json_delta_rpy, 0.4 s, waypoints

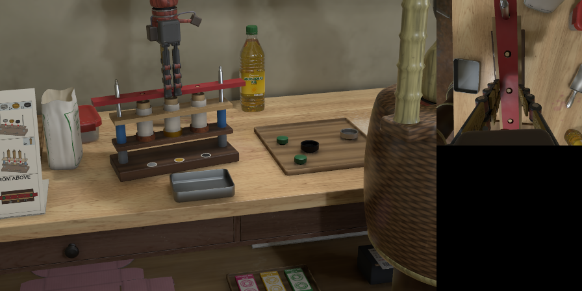R 646 383 220, -1 -1 -100, 99 -12 -1, 37. Camera -885 1020 742, 82 -42 -39, -46 -89 -3

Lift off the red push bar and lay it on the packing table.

{"arm": {"position": {"x": 2.8, "y": -2.9, "z": 69.3}, "rotation": {"roll": 0.0, "pitch": -0.1, "yaw": 0.0}, "grip": 0.21}}
